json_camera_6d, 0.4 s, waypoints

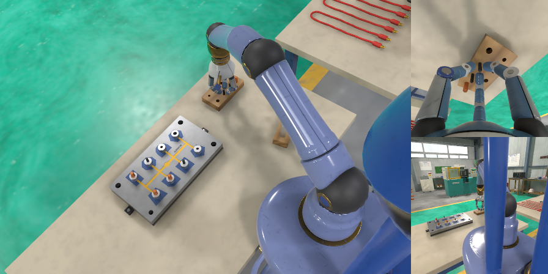R 65 -170 1365, 10 54 84, -77 -49 41, 16, tips 0 -17 147, 14 8 147, -13 8 147. Base. Camera 1965, -10 -54 -84
{"arm": {"position": [0.065, -0.170, 1.365], "rotation": [-0.631, 0.685, -0.364, -0.769, -0.489, 0.412], "gripper": 0.016, "thumb": [0.000, -0.017, 0.147], "index": [0.014, 0.008, 0.147], "middle": [-0.013, 0.008, 0.147]}, "base": [0.000, 0.000, 0.000]}

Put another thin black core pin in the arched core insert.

{"arm": {"position": [0.065, -0.168, 1.367], "rotation": [-0.630, 0.686, -0.364, -0.769, -0.489, 0.411], "gripper": 0.000, "thumb": [0.000, -0.009, 0.147], "index": [0.006, 0.003, 0.147], "middle": [-0.005, 0.003, 0.147]}, "base": [0.000, 0.000, 0.000]}
